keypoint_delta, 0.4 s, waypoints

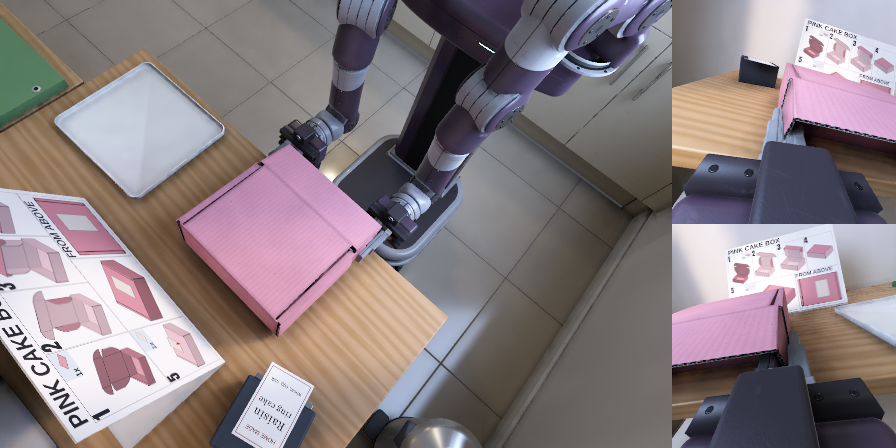R -52 747 443, -67 -11 -73, -73 1 68, 15. L 127 751 276, -68 -11 -72, -72 -7 69, 6. Base. Camera 782, 10 91 40, 99 -11 0

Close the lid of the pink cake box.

R501503501506498496496498504 L500502500504500495495499504 B500500500
